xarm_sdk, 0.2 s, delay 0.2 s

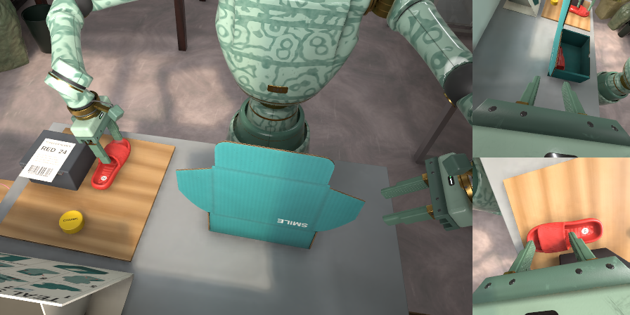R 457 -394 851, -1 21 -98, 100 -4 -1, 67. L 638 207 1017, -5 -70 -71, -100 5 2, 44. Base. Camera 1025 -32 1557, -64 -6 -77, -14 99 4
right.set_servo_cartesian([456.7, -393.7, 851.1, -179.2, -12.0, 87.8])
right.set_gripper_position(517)
left.set_servo_cartesian([637.7, 207.1, 1017.4, 178.0, -44.5, -91.3])
left.set_gripper_position(340)
base.move(0.0, 0.0, 0.0)

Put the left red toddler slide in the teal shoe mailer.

right.set_servo_cartesian([456.1, -393.6, 841.5, -179.2, -12.0, 88.0])
right.set_gripper_position(347)
left.set_servo_cartesian([637.4, 207.2, 1017.6, 178.1, -44.5, -91.4])
